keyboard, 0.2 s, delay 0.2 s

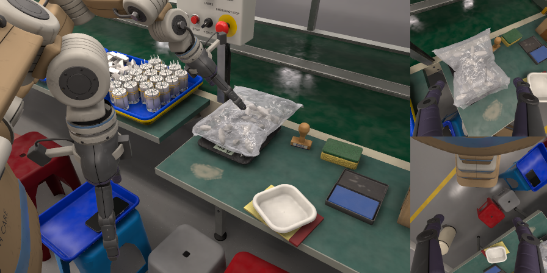R -146 414 361, 0 100 0, -16 0 99, 126, tips 0 -74 146, 0 74 147. L 44 453 776, 52 82 23, 47 -5 -88, 126, tips 0 75 146, 0 -74 147. Camera 1387, -1 61 79, 100 2 0

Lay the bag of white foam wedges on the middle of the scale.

L> a10 r4 s11 k1 e1 l1
